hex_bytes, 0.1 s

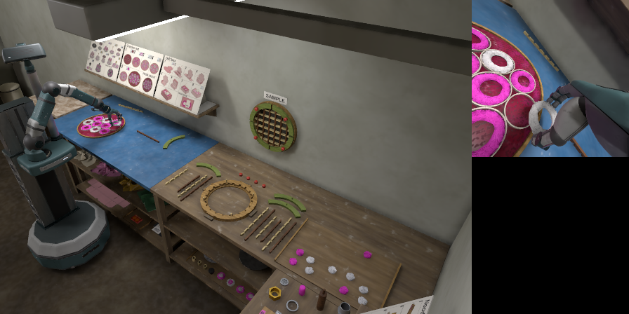R -932 1319 2273, 7 100 -4, 46 0 89, 66, tips 15 5 124, 24 86 125, 6 87 125. Base. Camera 1393, -1 59 81, 100 1 0

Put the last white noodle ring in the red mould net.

85B83A82F7FC8027DD771800800800800800800800800800800800800
